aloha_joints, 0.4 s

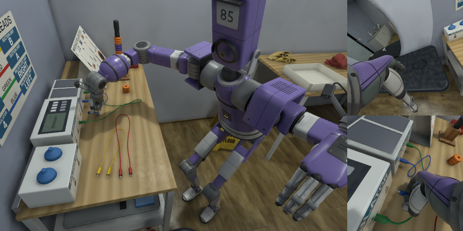R joints 113 74 -92 89 -109 80 -34, 516 -480 809, 41 24 -88, -46 -78 -43, 0, tips 17 40 105, 19 62 107, 6 45 63, -10 43 56. L joints 35 94 50 113 99 -103 26, 372 390 1165, 0 0 -100, -100 0 0, 96, tips 15 12 123, 21 -106 124, 4 -106 125, -13 -107 122. Torso joints 339. Base. Camera 728 386 1517, -52 -57 -64, -78 62 8
[0.613, 1.636, 0.867, 1.967, 1.727, -1.794, 0.458, 1.00, 0.015, 0.012, 0.123, 0.021, -0.106, 0.124, 0.004, -0.106, 0.125, -0.013, -0.107, 0.122, 1.966, 1.289, -1.612, 1.555, -1.903, 1.401, -0.588, 0.00, 0.017, 0.040, 0.105, 0.019, 0.062, 0.107, 0.006, 0.045, 0.063, -0.010, 0.043, 0.056, 0.339, 0.000, 0.000, 0.000]

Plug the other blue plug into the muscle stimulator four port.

[0.612, 1.634, 0.866, 1.970, 1.725, -1.794, 0.459, 1.00, 0.015, 0.012, 0.123, 0.021, -0.106, 0.124, 0.004, -0.106, 0.125, -0.013, -0.107, 0.122, 1.941, 1.280, -1.595, 1.521, -1.908, 1.359, -0.709, 0.00, 0.017, 0.054, 0.096, 0.022, 0.044, 0.094, 0.006, 0.046, 0.063, -0.010, 0.042, 0.056, 0.340, 0.000, 0.000, 0.000]
